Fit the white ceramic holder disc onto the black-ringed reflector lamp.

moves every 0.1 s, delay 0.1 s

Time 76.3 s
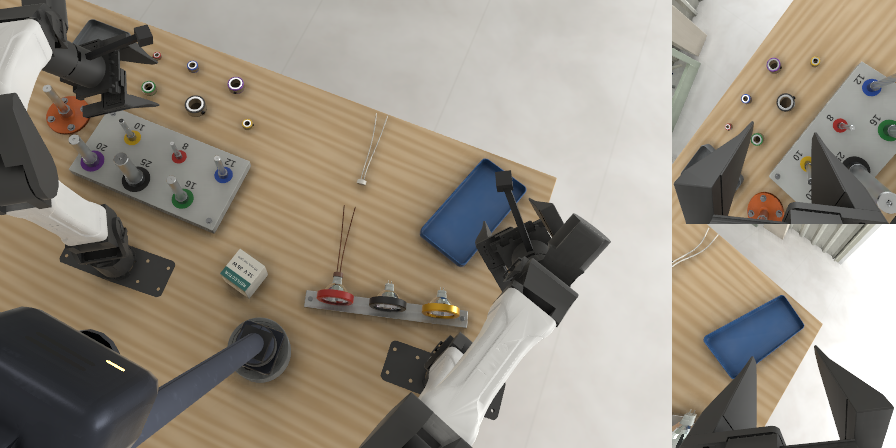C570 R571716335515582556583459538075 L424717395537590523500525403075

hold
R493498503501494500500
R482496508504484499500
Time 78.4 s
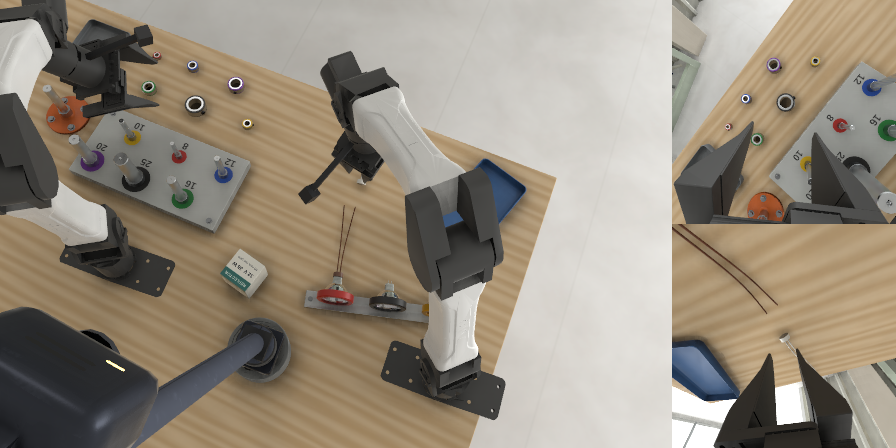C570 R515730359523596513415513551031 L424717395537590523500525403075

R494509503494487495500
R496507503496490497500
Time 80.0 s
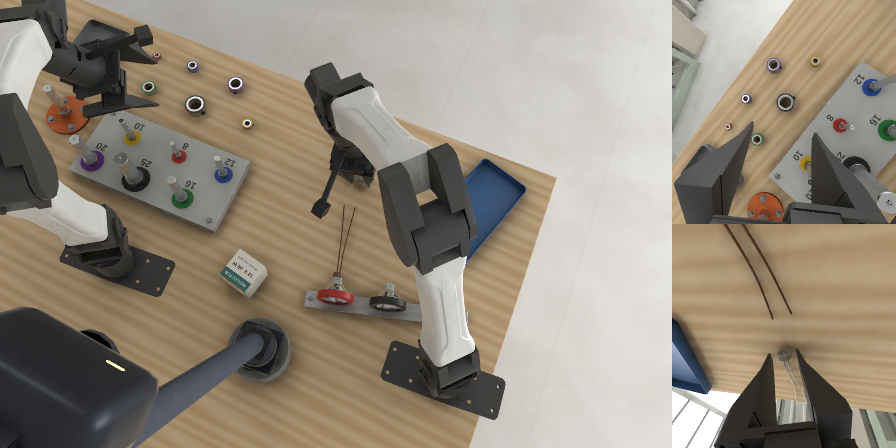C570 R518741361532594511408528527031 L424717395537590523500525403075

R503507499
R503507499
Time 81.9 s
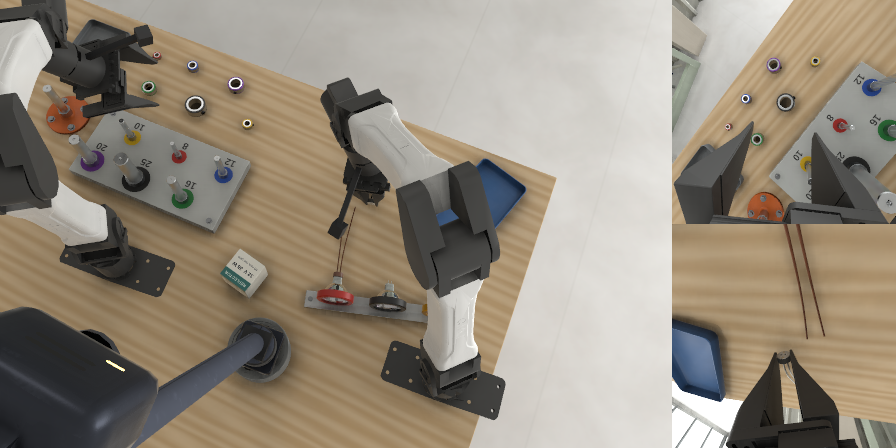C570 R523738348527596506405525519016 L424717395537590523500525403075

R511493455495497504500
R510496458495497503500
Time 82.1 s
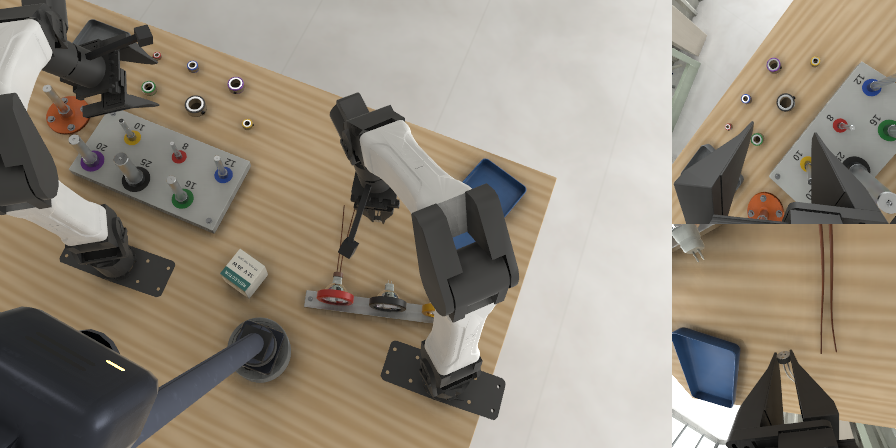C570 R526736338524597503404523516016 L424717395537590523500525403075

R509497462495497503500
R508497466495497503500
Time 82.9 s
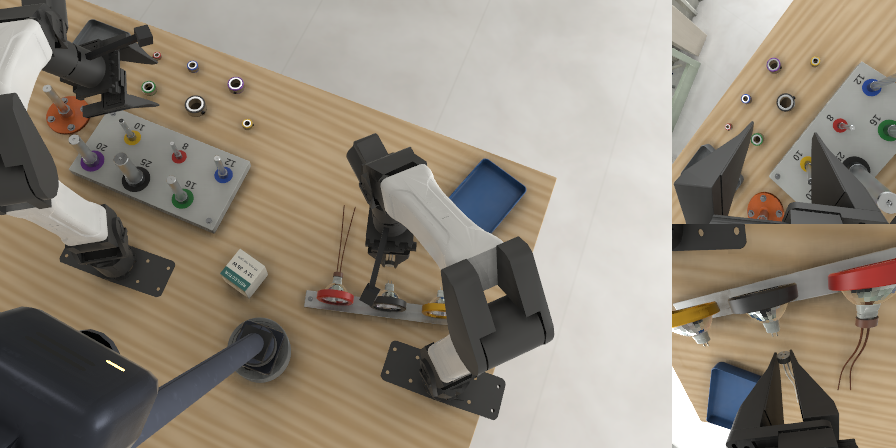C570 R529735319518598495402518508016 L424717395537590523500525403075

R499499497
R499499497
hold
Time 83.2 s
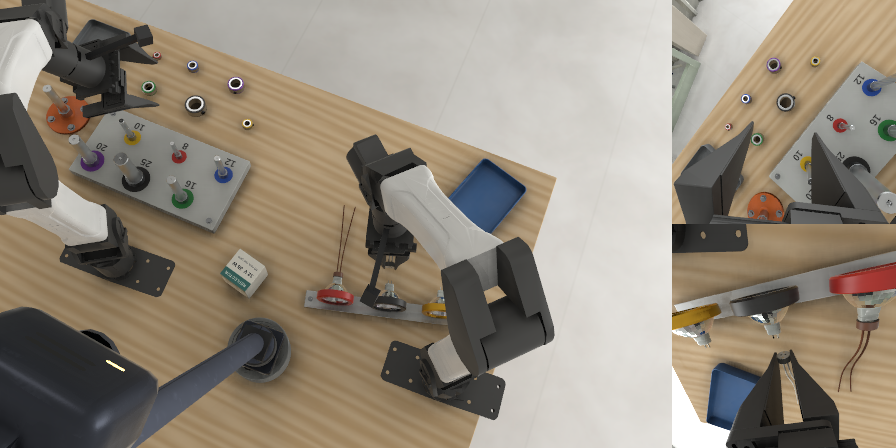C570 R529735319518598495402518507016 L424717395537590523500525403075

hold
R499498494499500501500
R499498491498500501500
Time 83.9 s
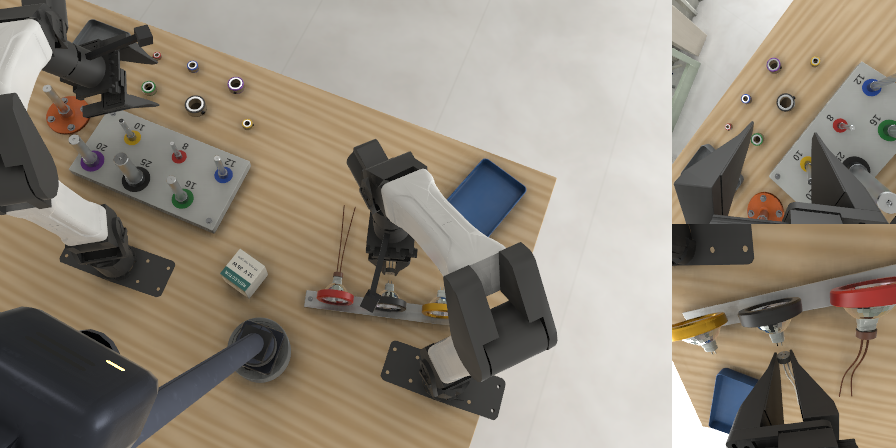C570 R529734315518598492402518508016 L424717395537590523500525403075

R499498493
R499499495
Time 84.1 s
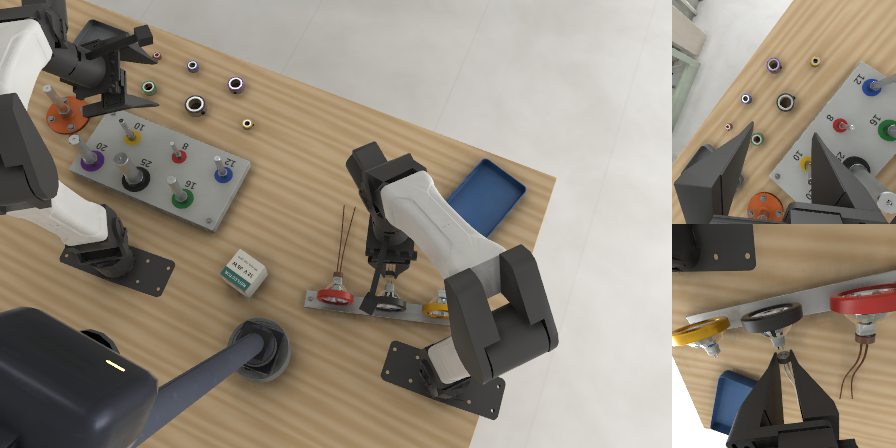C570 R529734314518598491402518508016 L424717395537590523500525403075

hold
hold
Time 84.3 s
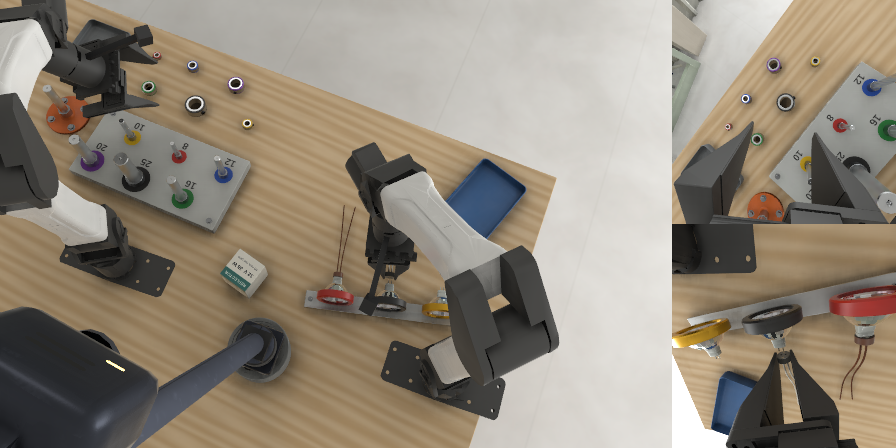C570 R529734314518598491402518508016 L424717395537590523500525403075

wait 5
R500500496499500501500
hold
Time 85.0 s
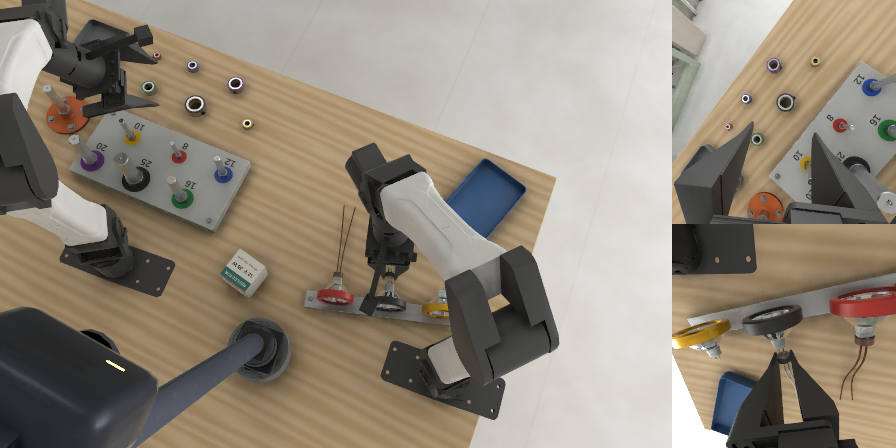C570 R529734314518598491402518508016 L424717395537590523500525403075

R500500496498499500500
R500500496
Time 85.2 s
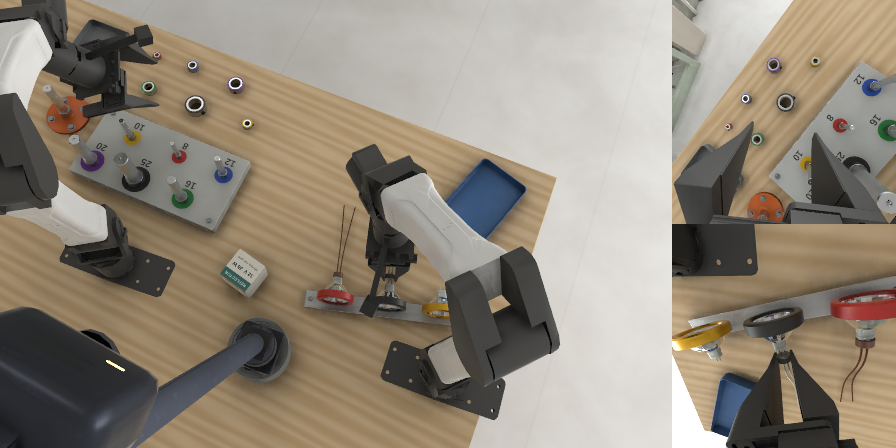C570 R529734313517598491402518508016 L424717395537590523500525403075

hold
hold
hold
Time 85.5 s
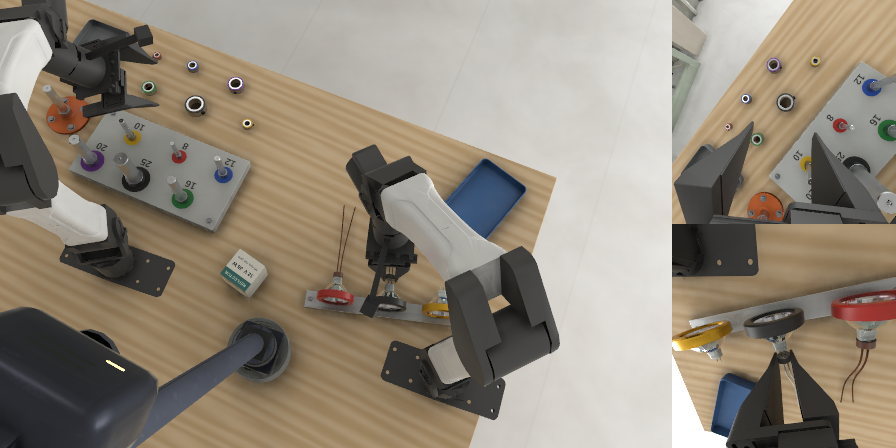C570 R529734313518598491402518507016 L424717395537590523500525403075

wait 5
R500500497
R500499494498499500500
R500498489495499500500
R502497481492500500500
R503495473488500500500
R503495472
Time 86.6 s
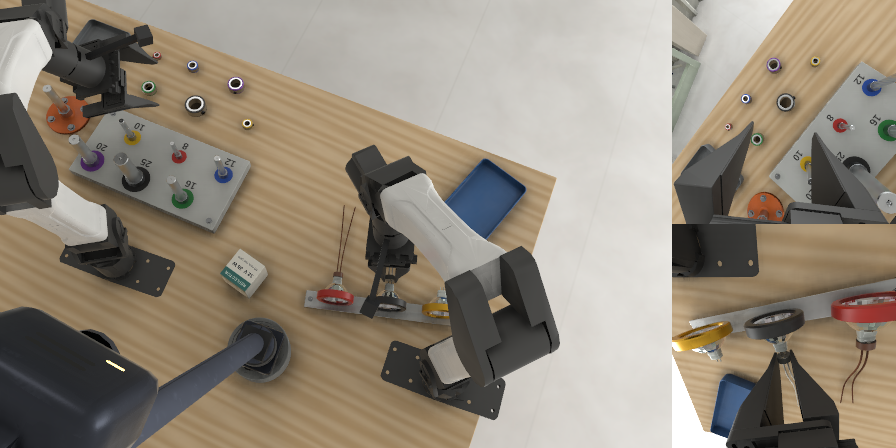C570 R529734313518598490402518507016 L424717395537590523500525403075

hold
R502495473488500499500
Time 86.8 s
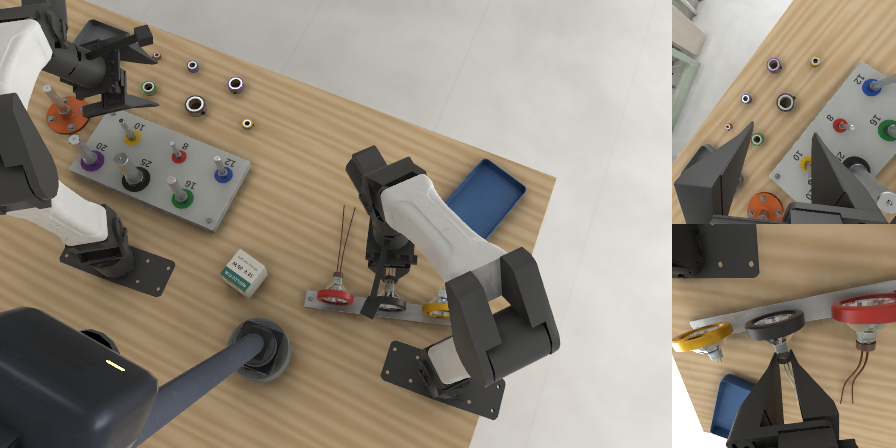C570 R529734312517598490402518507016 L424717395537590523500525403075

hold
hold
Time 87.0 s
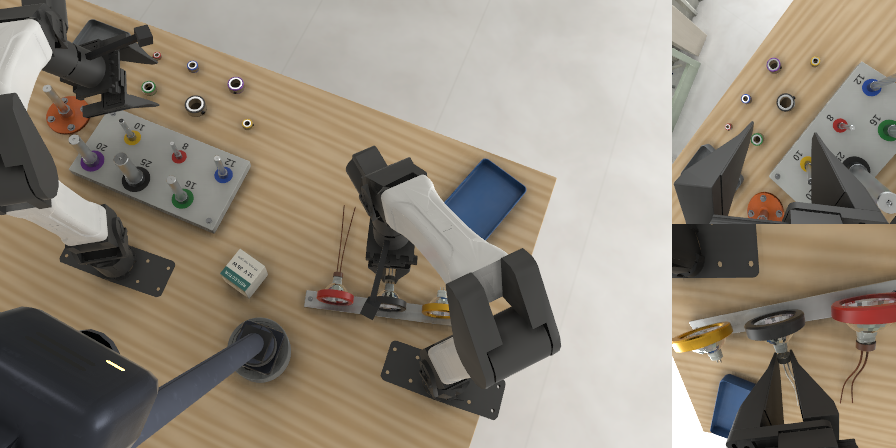C570 R529734312518598490402518507016 L424717395537590523500525403075

R504492460482502499500
R506488447476502499500
R507483435470502498500
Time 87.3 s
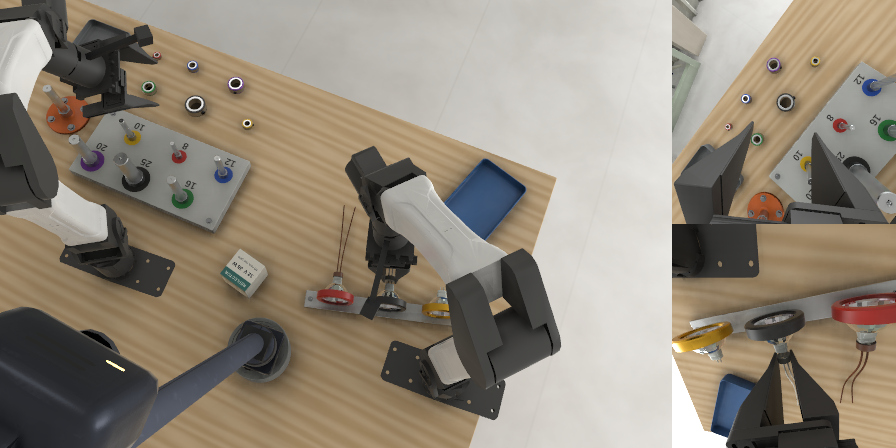C570 R530734312518598490402519507016 L424717395537590523500525403075

R508478424464503497500
R509471414459504496500
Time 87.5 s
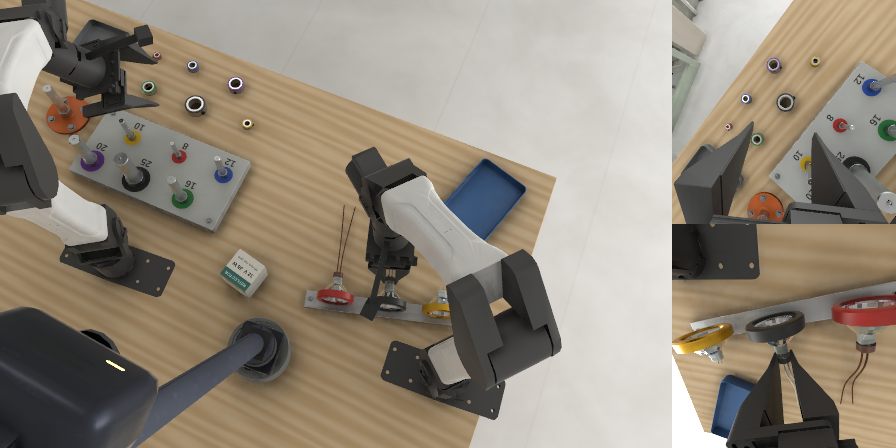C570 R530734312518598490402519507016 L424717395537590523500525403075

R509466405455504496500
R509465404454504496500
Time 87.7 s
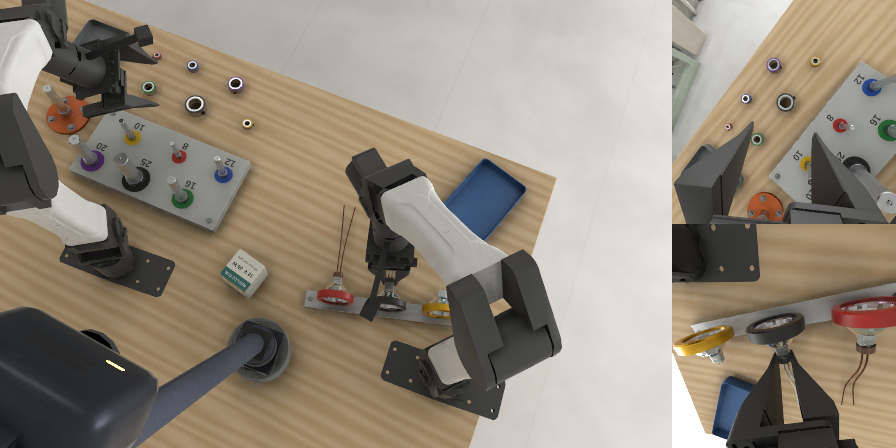C570 R530734310519598488402519507016 L424717395537590523500525403075

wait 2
R508466408455504497500
R507472419461504498500
R505479432467503499500
R503485446474502499500
R502490460481501500500
R500495475488501500500
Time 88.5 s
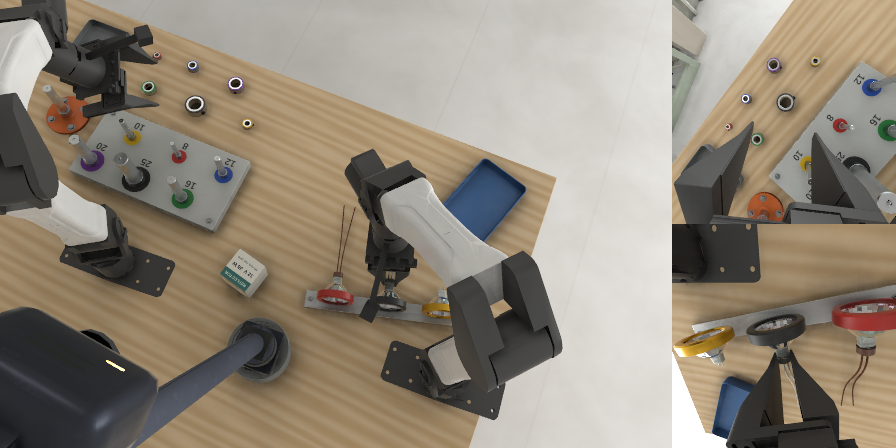C570 R529734311518598490402519507016 L424717395537590523500525403075

R498498488494500501500
R498499490495500501500
hold
R499499490
hold
R498499492496500500500
R497501503502500501500
R495503515507500501500
R495502516508500502500
hold
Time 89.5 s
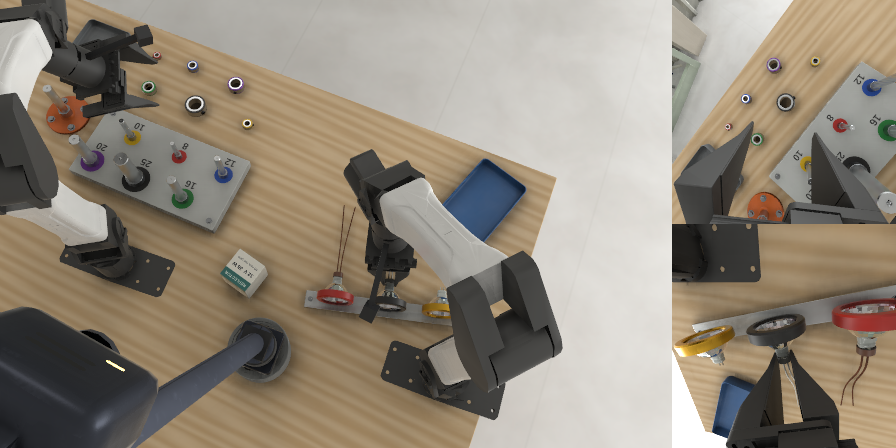C570 R529734312518598492402519507016 L424717395537590523500525403075

R495502515
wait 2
R497501508504500501500
R498501502501501501524
R499500501500501500500
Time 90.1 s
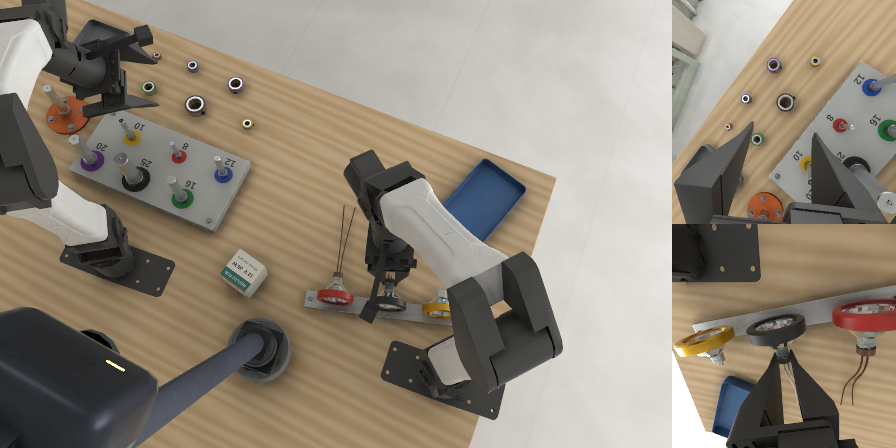C570 R529734312518598491402518507016 L424717395537590523500525403075

hold
hold
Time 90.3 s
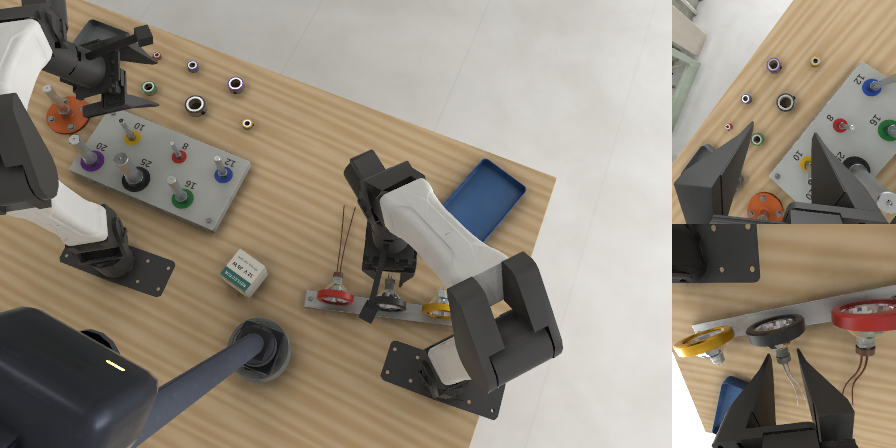C570 R529734311518598491402519508040 L424717395537590523500525403075

R499499502
R498489503501500501500
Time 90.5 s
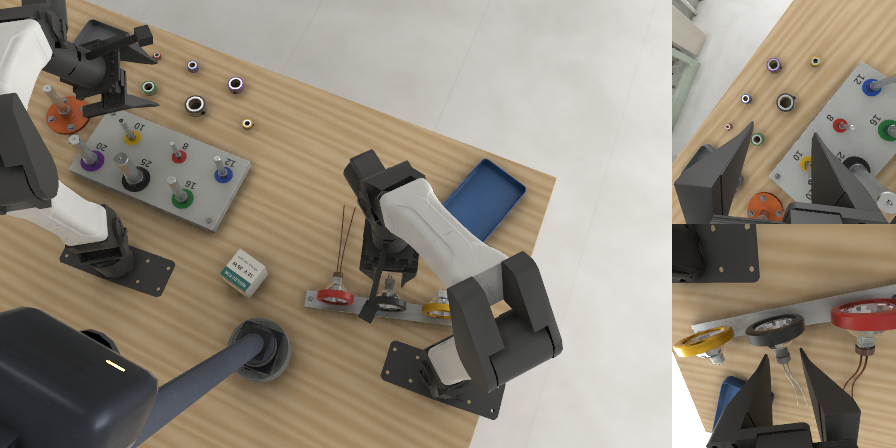C570 R529734311518598491402519508040 L424717395537590523500525403075

R497476505502500502500
R497467507508499505500
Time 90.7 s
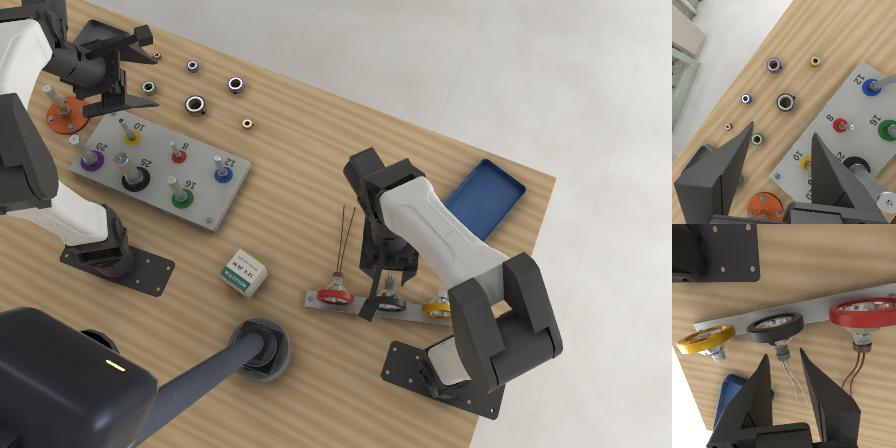C570 R529732312517598491402518508040 L424717395537590523500525403075

R499464508513499509507
R501462507515498511500
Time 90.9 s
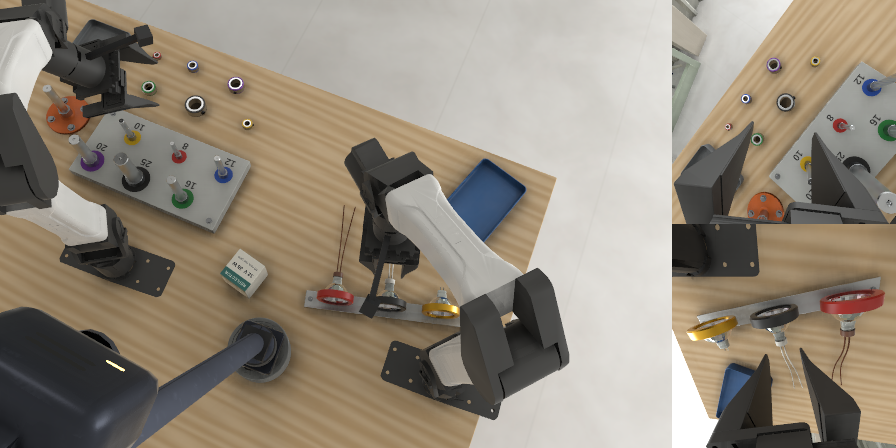C570 R528725314513599498401514508042 L424717395537590523500525403075

R502463507515498510506
R502467505513498510500
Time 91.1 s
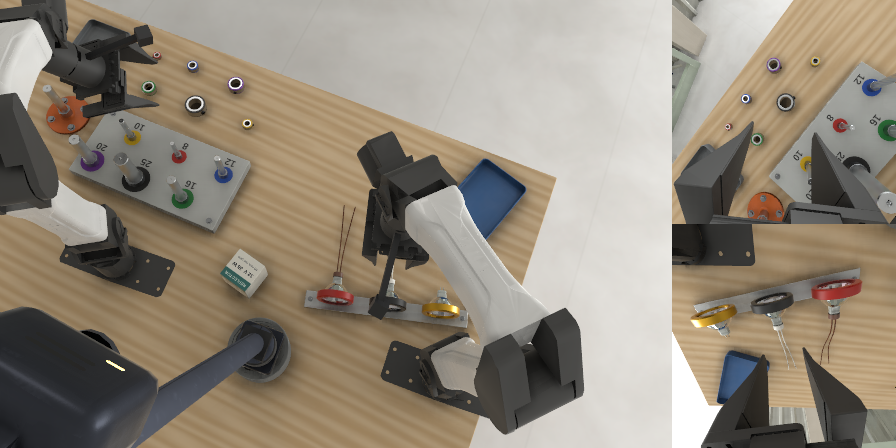C570 R528720315508600506401507509047 L424717395537590523500525403075

R502471503512499509507
R501479501509499507500
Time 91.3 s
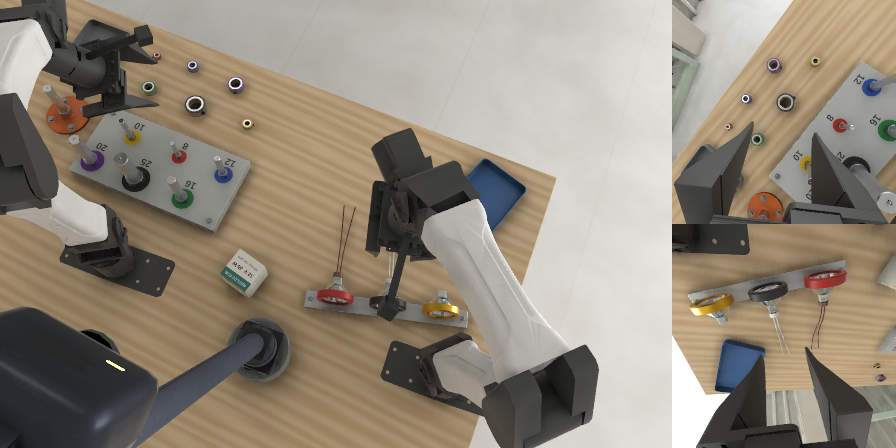C570 R529712317499598518400497507060 L424717395537590523500525403075

R500485499506499504500
R500492498
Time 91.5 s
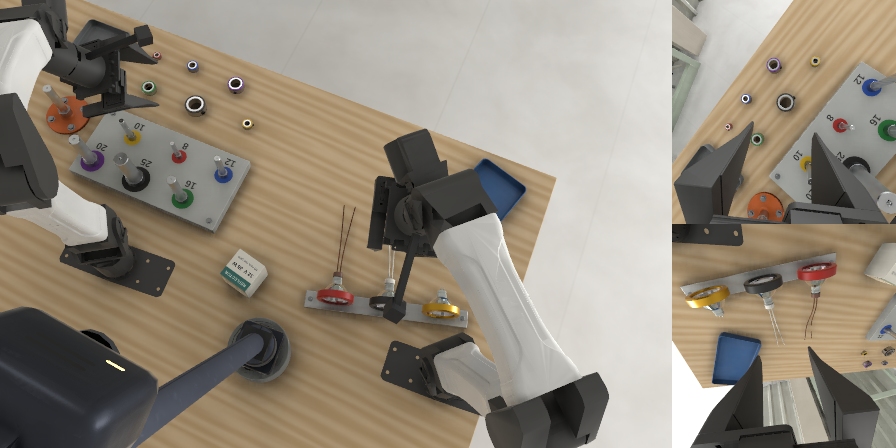C570 R529708317495597524400493506060 L424717395537590523500525403075

R501496499501500501500
hold
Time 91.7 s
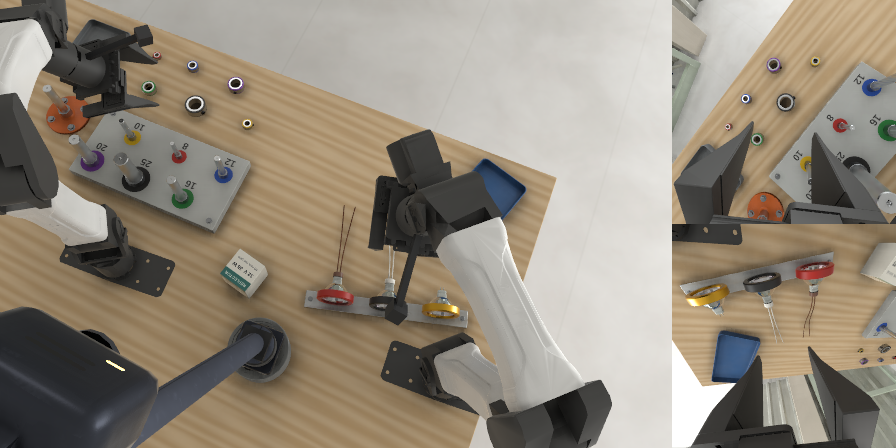C570 R529707317494597525400492506060 L424717395537590523500525403075

R500498499
hold
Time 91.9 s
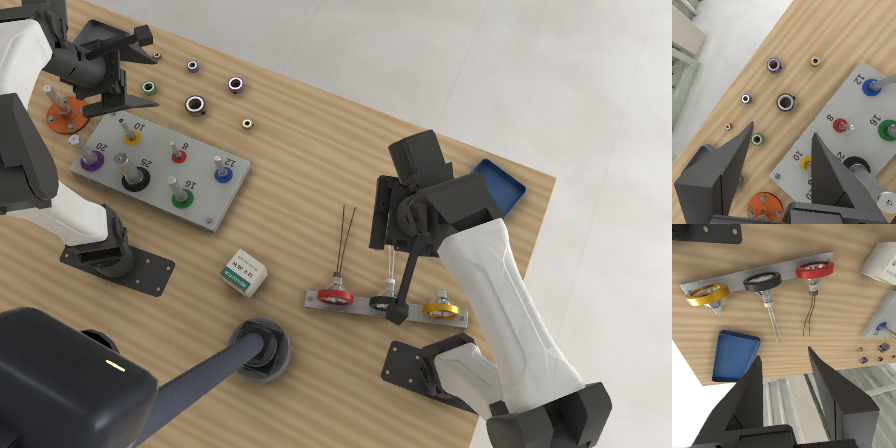C570 R529707317494596526401492506060 L424717395537590523500525403075

hold
hold
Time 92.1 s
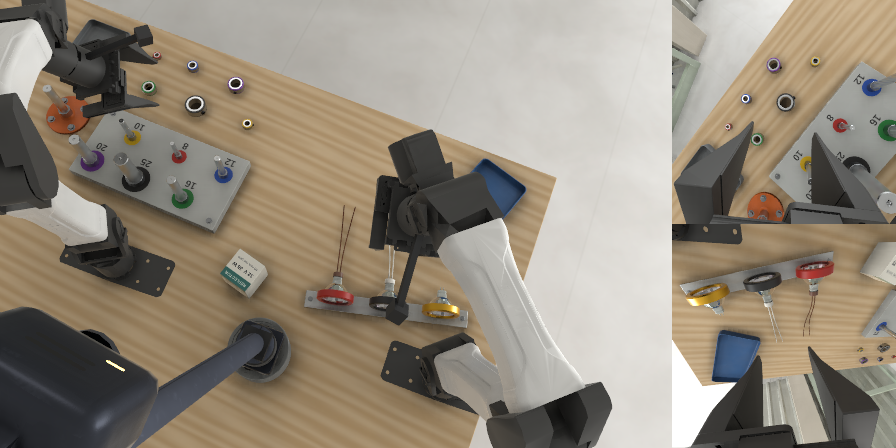C570 R529707317494596526401492506060 L424717395537590523500525403075

hold
hold
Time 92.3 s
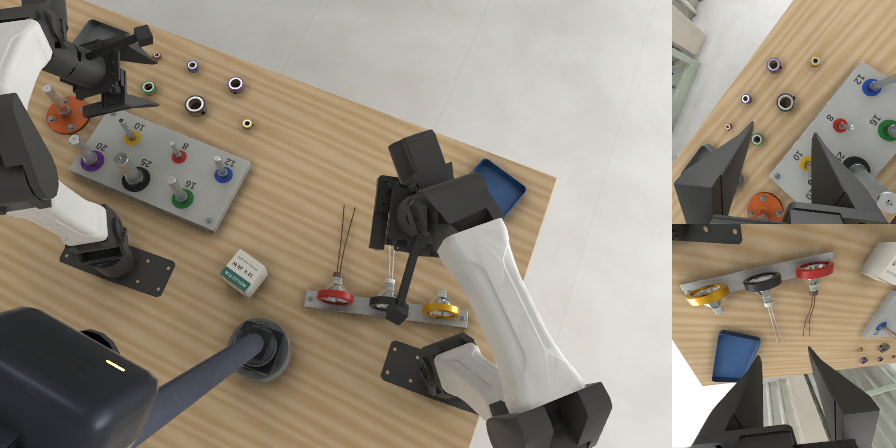C570 R529707317494596526401492506060 L424717395537590523500525403075

hold
hold
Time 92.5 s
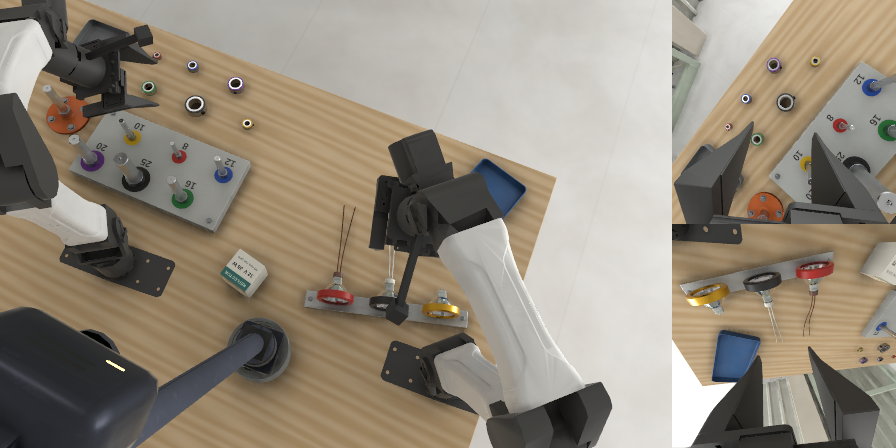C570 R529707317494596526401492506060 L424717395537590523500525403075

done
